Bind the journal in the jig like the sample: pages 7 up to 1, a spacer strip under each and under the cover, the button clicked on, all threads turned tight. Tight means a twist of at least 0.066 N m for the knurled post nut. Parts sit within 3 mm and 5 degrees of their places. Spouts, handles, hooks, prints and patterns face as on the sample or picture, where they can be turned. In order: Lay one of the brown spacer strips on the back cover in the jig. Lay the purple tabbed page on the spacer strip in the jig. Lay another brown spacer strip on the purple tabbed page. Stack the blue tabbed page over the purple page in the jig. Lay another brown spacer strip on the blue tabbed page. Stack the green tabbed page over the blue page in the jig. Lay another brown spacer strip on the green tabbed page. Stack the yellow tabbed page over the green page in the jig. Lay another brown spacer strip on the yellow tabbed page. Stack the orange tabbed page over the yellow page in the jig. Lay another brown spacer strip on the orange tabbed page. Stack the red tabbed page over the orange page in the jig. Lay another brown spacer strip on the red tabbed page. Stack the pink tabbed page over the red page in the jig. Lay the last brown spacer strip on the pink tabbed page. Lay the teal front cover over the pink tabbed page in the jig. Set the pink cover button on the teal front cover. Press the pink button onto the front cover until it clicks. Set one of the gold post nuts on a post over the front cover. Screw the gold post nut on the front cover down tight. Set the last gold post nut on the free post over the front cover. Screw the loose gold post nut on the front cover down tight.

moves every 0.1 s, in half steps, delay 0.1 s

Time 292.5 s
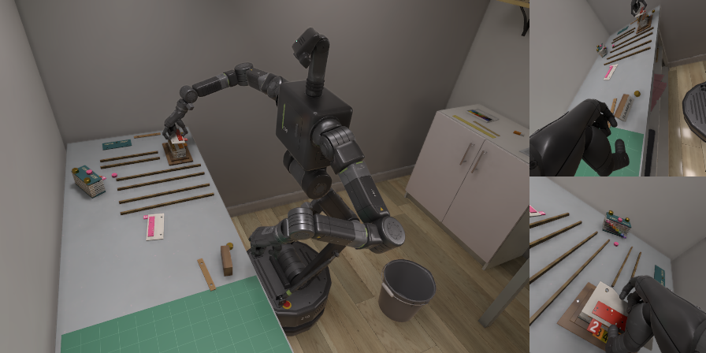C536 R405717617516598490409511461032t515515611i515579613m506545565r490542557l478542552e485652672 L513704433500600500589500454013t517473606i517433608m506457574r490460566l479461560e603682436

R498504499495502497500
R498506499
R499508497
R497508496
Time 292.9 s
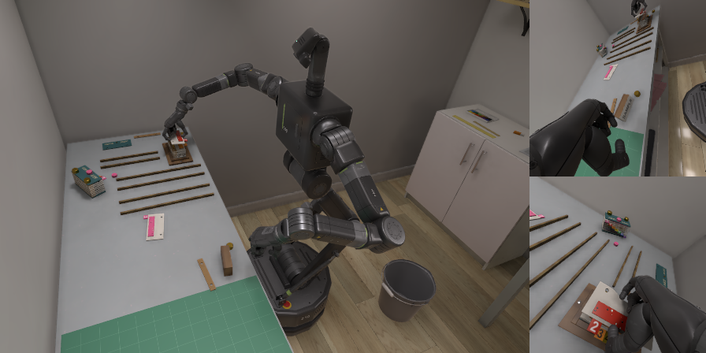C536 R405719617517598487408511461032t515515611i515579613m506545565r490542557l478542552e485653671 L513704433500600500589500454013t517473606i517433608m506457574r490460566l479461560e603682436

R495508496
R496506498
R500504500
R504502502
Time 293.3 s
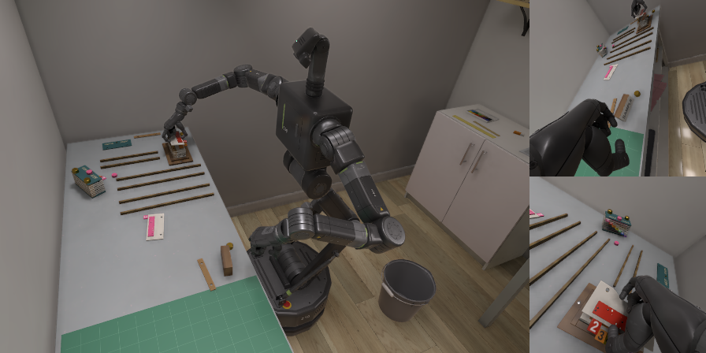C536 R405720616517598487408511461032t515515611i515579613m506545565r490542557l478542552e484654671 L513704433500600500589500454013t517473606i517433608m506457574r490460566l479461560e603682436

R504502500
hold
R498502499
R498504499t501502500i501497498
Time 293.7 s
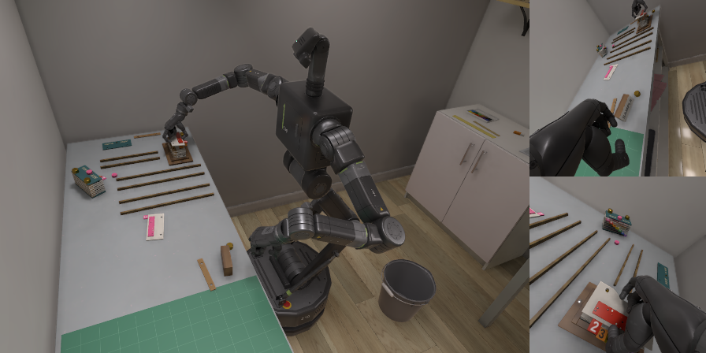C536 R405721617517598487408511461032t514515611i515579613m506545565r490542557l478542552e485654671 L513704433500600500589500454013t517473606i517433608m506457574r490460566l479461560e603682436

R498504499
hold
Ri500497499
hold
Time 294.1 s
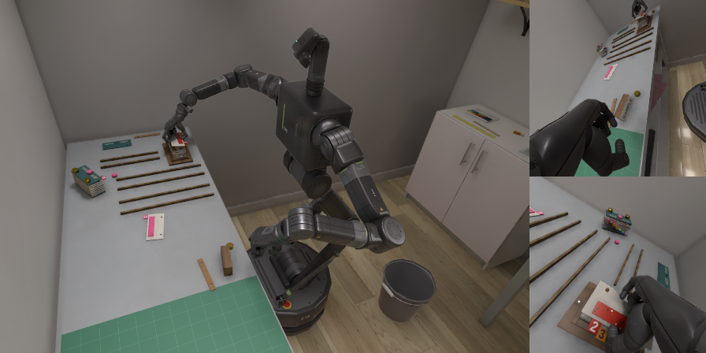C536 R405722617517598487408511461032t515515611i516579612m506545565r490542557l478542552e484654671 L513704433500600500589500454013t517473606i517433608m506457574r490460566l479461560e603682436

hold
R500500500500498500500
hold
R501500498500498500500
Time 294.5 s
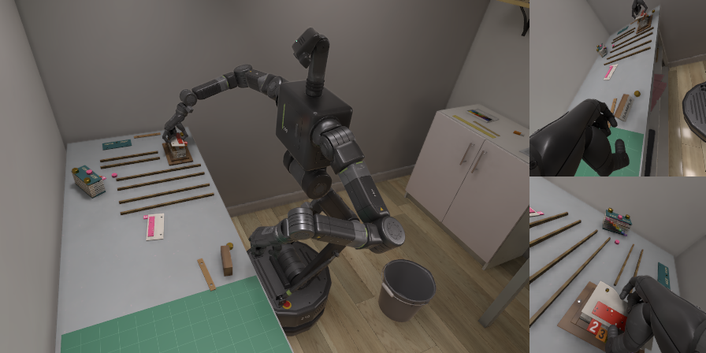C536 R405722617517598487409511461032t515515611i516578612m506545565r490542557l478542552e484654671 L513704433500600500589500454013t517473606i517433608m506457574r490460566l479461560e603682436

R501498498500498500500
R501500498502498501500
R500500500504500502500
R499500497504500502500
